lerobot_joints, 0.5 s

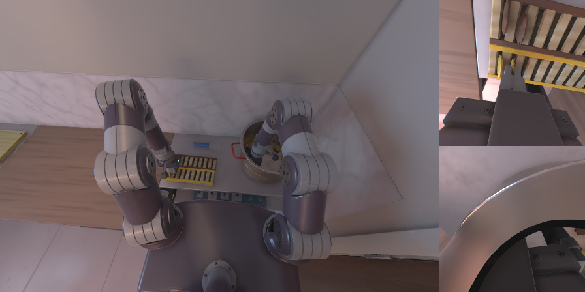R joints -6 45 27 96 1 13 -79, 426 -149 825, 0 0 -100, 100 -9 0, 91. L joints 17 30 28 119 0 3 -18, 333 271 873, 0 0 -100, -2 -100 0, 4. Torso joints 751. Base. Camera 14 7 1615, 55 5 -84, 9 -100 0
{"right_j1.pos": -6.2, "right_j2.pos": 44.5, "right_j3.pos": 26.9, "right_j4.pos": 95.8, "right_j5.pos": 0.6, "right_j6.pos": 12.9, "right_j7.pos": -79.0, "right_grip.pos": 97, "left_j1.pos": 16.7, "left_j2.pos": 30.2, "left_j3.pos": 28.0, "left_j4.pos": 118.6, "left_j5.pos": -0.3, "left_j6.pos": 3.0, "left_j7.pos": -17.7, "left_grip.pos": 4, "t1.pos": 751.5, "forward.pos": 0.0, "left.pos": 0.0, "turn_left.pos": 0.0}

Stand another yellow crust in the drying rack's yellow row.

{"right_j1.pos": -6.2, "right_j2.pos": 46.0, "right_j3.pos": 27.3, "right_j4.pos": 94.8, "right_j5.pos": 0.7, "right_j6.pos": 11.8, "right_j7.pos": -78.8, "right_grip.pos": 97, "left_j1.pos": 16.6, "left_j2.pos": 32.2, "left_j3.pos": 29.2, "left_j4.pos": 117.5, "left_j5.pos": -0.5, "left_j6.pos": 0.7, "left_j7.pos": -17.6, "left_grip.pos": 0, "t1.pos": 751.5, "forward.pos": -0.1, "left.pos": -0.1, "turn_left.pos": 0.0}
